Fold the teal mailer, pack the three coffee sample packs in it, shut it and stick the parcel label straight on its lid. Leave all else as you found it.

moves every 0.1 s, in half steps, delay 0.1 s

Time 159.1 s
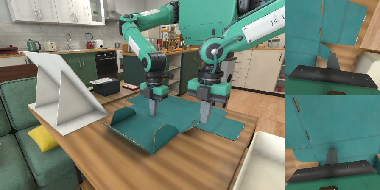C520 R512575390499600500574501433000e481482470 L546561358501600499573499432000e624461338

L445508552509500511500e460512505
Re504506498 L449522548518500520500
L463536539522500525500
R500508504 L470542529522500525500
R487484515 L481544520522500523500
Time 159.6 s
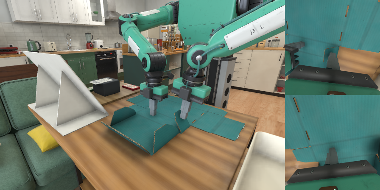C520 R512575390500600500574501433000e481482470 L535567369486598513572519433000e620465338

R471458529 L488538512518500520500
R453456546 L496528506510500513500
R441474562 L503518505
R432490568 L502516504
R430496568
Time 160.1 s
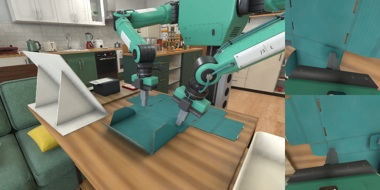C520 R499568403499600500574500433000e470475484 L532573370474594523569535436000e624474339

R431500565500502500500 L504516505
R434504563
R452522549
R471540529
R490542511
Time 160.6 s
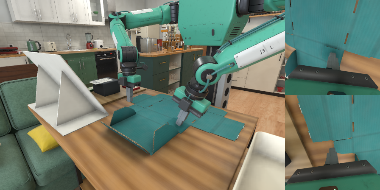C520 R484571416500600500573500432000e463475497 L532574370474594523569534436000e624474339

R501530502
R509514491
R516506486
R516498486
R513490490
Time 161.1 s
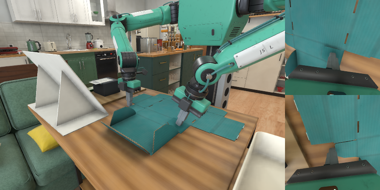C520 R485576416499600500573501432000e464478497 L532574370474594523569534436000e624474339

R509478491
R512466488
R517460485
R522458481
R530460473e506480480
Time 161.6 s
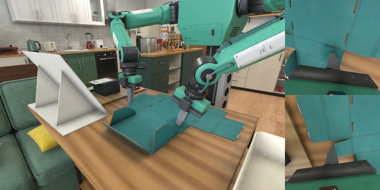C520 R486569414499600501573502432000e464475496 L532574370474594523569534436000e624474339

R537462465e511482471
R548470456e517488459
R555486448496500495500
R557514447488500488500
R549528453480500481500
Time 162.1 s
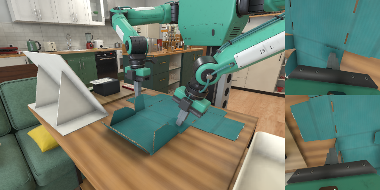C520 R497561404501600499573499432000e467470488 L532574370474594523569535436000e624474339

R541536464477500478500
R531542472477500478500
R520542482478500477500
R511538491480500481500
R504530498488500488500
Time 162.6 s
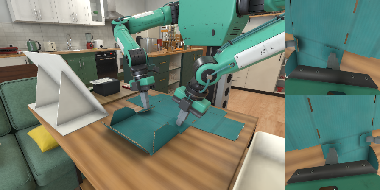C520 R506572396523595478570469435000e468486492 L532574370474594523569535436000e625474339

R501522502
R499516503
hold
hold
L512486530492500488500
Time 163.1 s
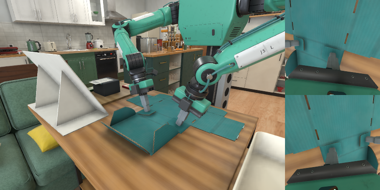C520 R506573396525594476569466436000e468488493 L532573370474594523569535436000e624474339

L522462558484500479500
L535466585478500477500
L545488594478500477500e439484511
L543516584478500477500e423496515
L532534560479500479500e420512522
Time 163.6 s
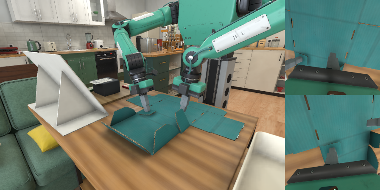C520 R506573396525594476569466436000e468488493 L541570390493600505573508432000e611468340

L518538534487500486500e448524517
R496510506 L506532513
R484482518506500508500 L503520501
R468454535514500516500
R452450557516500517500
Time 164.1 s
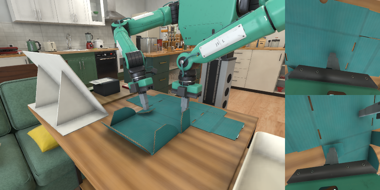C520 R504571398522595479570470435000e467486493 L544575395499600500574500432000e604472342

R444466579516500517500
R448484592516500515500
R458494601516500515500
R473502605516500517500e481468549
R484508609516500517500
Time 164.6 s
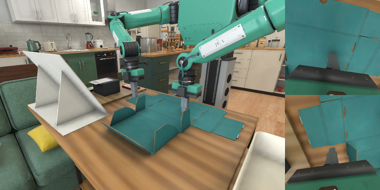C520 R490565421507600493573490432000e460474505 L544575395500600500573500432000e604472342

R488510609511500510500
R490514603507500506500
R493532580
R497546550
R497534523
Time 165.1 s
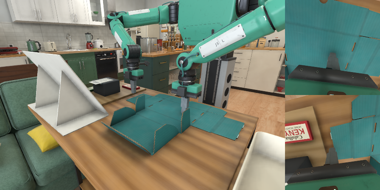C520 R487571446499600500573500432000e456471522 L544575395500600500573500432000e604472342

R499512507
hold
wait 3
R501500497
hold
hold
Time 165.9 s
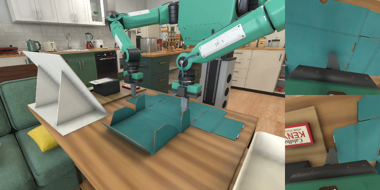C520 R487574448499600500573500432000e456473524 L544575395500600500573500432000e604472342

hold
R498510501
R497520499
R504514494
R512506488
R514498487
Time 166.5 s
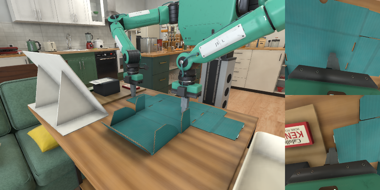C520 R487576448499600500573501432000e457475523 L544575395500600500573500432000e604472342

R511490491
R508476494
R511468491
R516462486
R522458481e499478487
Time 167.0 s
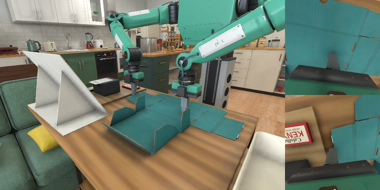C520 R488572446499600501573501432000e456473522 L544575395500600499573500432000e604472342

R528458474e501478478
R534464469
R542470461
R546482457
R547496454
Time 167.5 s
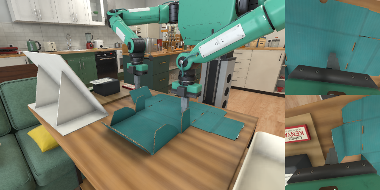C520 R494561441499600501573502432000e457467516 L544575395500600499573499432000e604472342

R546506457
R530512471
R510514489
R473512523
R445510554
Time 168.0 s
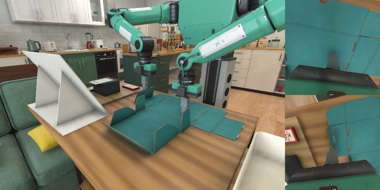C520 R503561432499600501573501432000e459469506 L544575395500600500573500432000e604472342

R432516568
R442522566e488496574 L504510505
R492516568e494498553 L516482521
R543506570e497502541 L534456541
R574500574e498506534 L554456561
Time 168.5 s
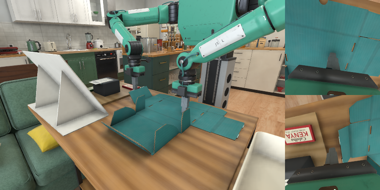C520 R490565448500600500573500432000e456468525 L545574396500600500573500432000e605471342

R583500570 L569482574
R586506524 L562514568e490528507
R583516475 L544534548
R563536456 L524542524
R540548466 L510536507
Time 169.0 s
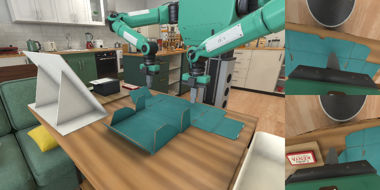C520 R511567458499600500573500432000e456473523 L559572413500600500573500432000e605475343

R519534485 L503518501
L503514501
hold
hold
R500510500
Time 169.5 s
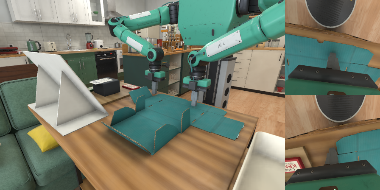C520 R517574454499600500573501432000e459479515 L560575413500600500573500432000e604477343

R503520501
R508514494500498500500
R515508489
R516500488
R515492489
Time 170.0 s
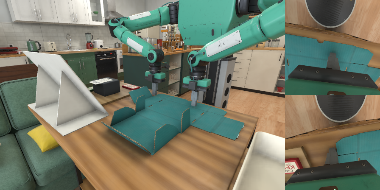C520 R517575453499600501574502432000e459481514 L560575413500600499573500432000e604477343

R508480494
R511468491
R516462486
R520458482
R528458474
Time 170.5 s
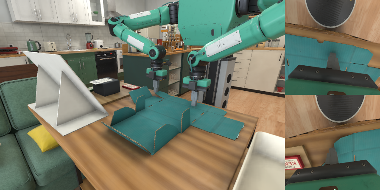C520 R519570452499600501574502432000e459478512 L560575413500600499573500432000e604477343

R537460465
R546470457
R554486449494500496500e517504446
R554508449488500488500
R550522455480500481500 L503514501
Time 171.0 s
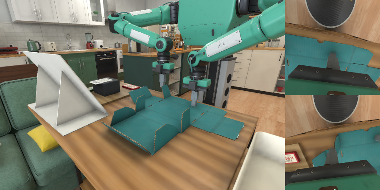C520 R530561442501600499574499433000e463477499 L560575413499600500573500432000e604477343

R541536466478500477500
R531544472478500477500 L504510500
R518544483477500478500 L516484491
R512538492480500481500 L531460477e542462481
R504528500488500488500 L548458460e569458477
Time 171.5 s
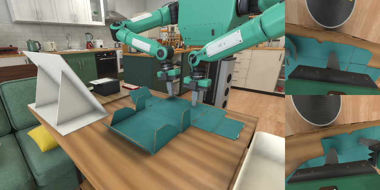C520 R538571434520596482571473435000e464488505 L561574413500600500573500432000e606476343

R503522501 L563476447e605478476
R501516502 L571492439e629498483
L571498434e630494491
L569500435e631496502
L565504439e619494509
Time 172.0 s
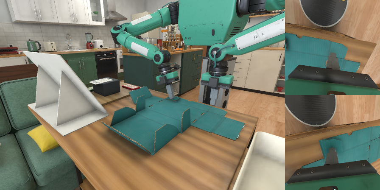C520 R539573433525594477569466437000e463491510 L578568398499600500573501432000e635470338

L548522456e578502511
L529540476e537520509
L511540491e510528507
L500528500e499524503
L491514509
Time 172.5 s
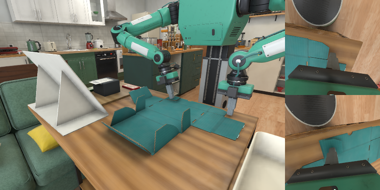C520 R539573433525594477569466437000e463491509 L589575388500600500573500432000e654474340

L485508516500498500500
L483500516
L485492516
L489480509
L488468512
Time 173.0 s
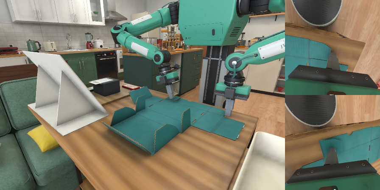C520 R539573433525594477569466436000e463491509 L587575389501600499574499433000e652475340

L483460516
L477458522
L470458529
L462460537
L453470546e439496491
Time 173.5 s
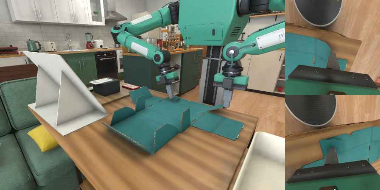C520 R539573433525594477569466436000e463491510 L585565392501600499574498433000e650472339

L445486552504502505500
L446506549509502511500
L453522546518500520500
L462536537522500525500
L470544531522500525500
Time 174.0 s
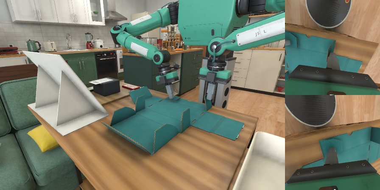C520 R539573433525594477569466436000e463491509 L571563404494600506573509433000e637476339

L479544521522500523500
L489538509519500522500
L496528502511500515500
L502520499e504502500
L502516499e494504501
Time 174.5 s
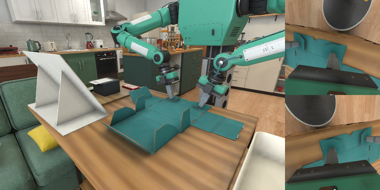C520 R539573433525594477569466436000e463491510 L566573408475594523569534436000e644483340

Le494506501
hold
hold
R498490481501502513500
R493468457503502525540
R490464430503502530540
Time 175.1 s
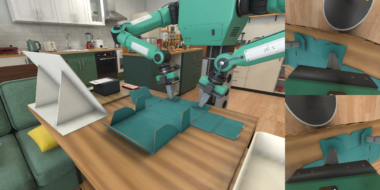C520 R539573433522595477570469436000e464491507 L566573408474594523569535436000e644482340

R487476420504504529540
R486490416504504527540
R486500421502502528540
R487516438503502530540
R492532458502504528540
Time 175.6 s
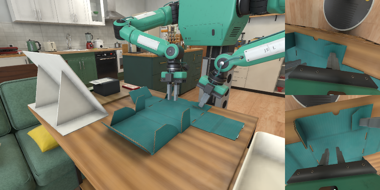C520 R535568409493598480574492433045e475485479 L566573408474594524569535436000e644482340

R494540478501502517527
R497538495
R499522503 L507506497
L512498492
L516488488
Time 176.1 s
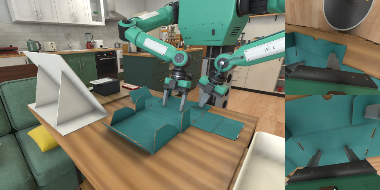C520 R535574405483596480574500433079e480487474 L566573408474594523569535436000e644482340

L516476486499504498500
L514468487493528499500
L512468488486554498500
L512468488482566499500e474458492
L513470490482570499540e472456491
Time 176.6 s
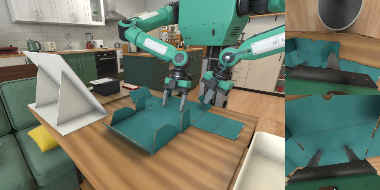C520 R535574405483596480574500433079e479487475 L570567405480595523555531422000e647475339

L513468490484570499540
L513468490483568497540
L511470491481568498540
L510472493482568499536
L505474496484568499500e460468499
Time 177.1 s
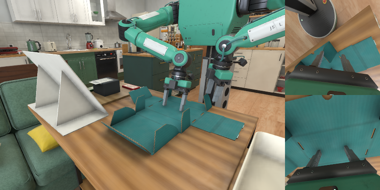C520 R535574405483597480574500433079e480487474 L574558401494599514488514402080e640464337

L502476499481568498500e459478497
L497478503481568498500e462494498
L495482504484564499500
L497488503491538500500
hold
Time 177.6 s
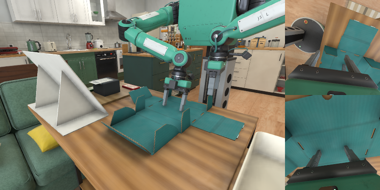C520 R535574405483597481574500433079e479487474 L574553401500600502437501423084e632461337

hold
L500502500500500500500
hold
L499506503
L495532504
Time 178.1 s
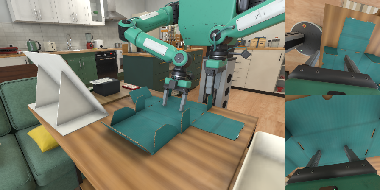C520 R535574405483597480574500433079e479487474 L574553401499600500432500426084e630460337

L494562505
L495574504
L496564502
L490526493
L484486483e496480500
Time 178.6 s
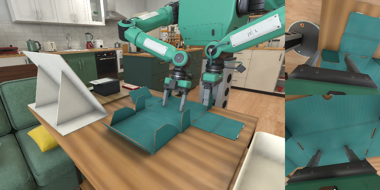C520 R535574405483597481574500433079e479487474 L573567402500600501433500426084e626469338

L478468477
L472468473498500501500
L466470465
L461474458
L457484454
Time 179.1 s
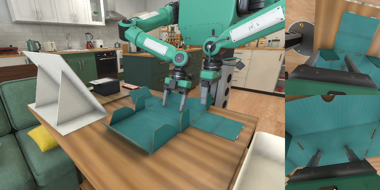C520 R534574405482596480573499432080e480487474 L567560396501600502432502427086e626462338

L454496453
L456508452
L459518455
L466524460e483502501
L472526469
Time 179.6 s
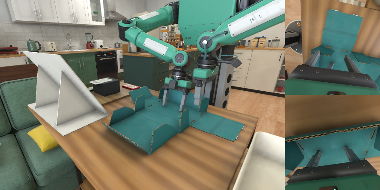C520 R534574405482596480573500432080e480487474 L557558386501600502432502426084e625460338

L483520477
L487516482
L487516482
L487510482
L484482479
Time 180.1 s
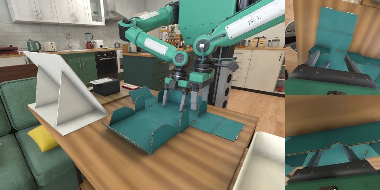C520 R534574405482596480573500432080e480487474 L554560382502600504432505427086e622460338

L476456471492500506524
L461456458
L448482445e478488504
L451524450
L464556464
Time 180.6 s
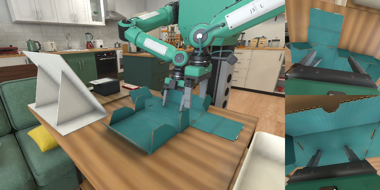C520 R534574405482596480573500432080e480487474 L544554371500600500432500426110e619457338

L483570482
L498564496
L510528513
L519486522e508492498
L523468527500500500500e510478498
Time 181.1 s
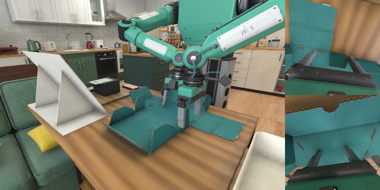C520 R534574405482596480573500432080e480487474 L541567368500600500432500426110e617463339

L528468533505500496500
L535468537509500491500
L540470543515500484500
L544478548519500480500
L544486548523500478500
